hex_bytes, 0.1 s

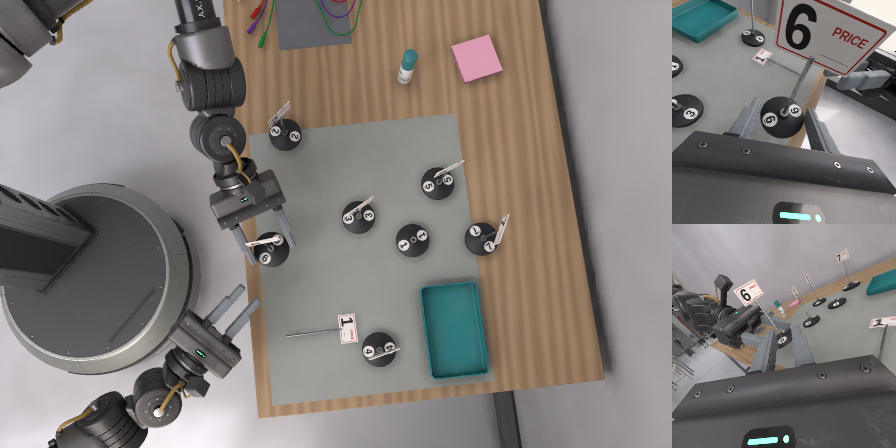R -145 934 25, 67 -5 74, 72 32 -62, 22. L -110 959 110, 33 57 -75, -91 0 -41, 60. Camera 1037, 0 99 15, 100 0 0

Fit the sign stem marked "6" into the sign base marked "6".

8548177D27E98268E6CD18A978173484C8037C78C9
